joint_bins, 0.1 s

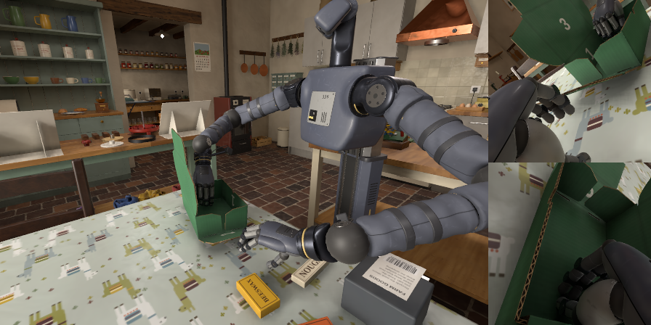R joints 61 40 -81 92 88 -49 -36, 513 -91 17, 1 -1 -100, 20 98 -1, 4, tips 16 38 124, 21 56 125, 4 57 125, -12 57 121, -28 60 109. L joints 6 65 -26 97 132 -37 -83, 481 280 43, 28 -42 -87, -48 72 -50, 53, tips 16 -16 125, 21 -82 126, 4 -85 125, -12 -86 122, -26 -84 110. Torso joints 652. Base. Camera 699 728 433, -35 -88 -30, -93 38 -1

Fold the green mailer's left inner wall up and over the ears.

128 128 128 128 128 128 128 54 128 128 128 128 128 128 128 128 128 128 128 128 128 128 128 134 128 125 132 124 126 134 165 128 128 128 128 128 128 128 128 128 128 128 128 128 128 128 128 128 128 128
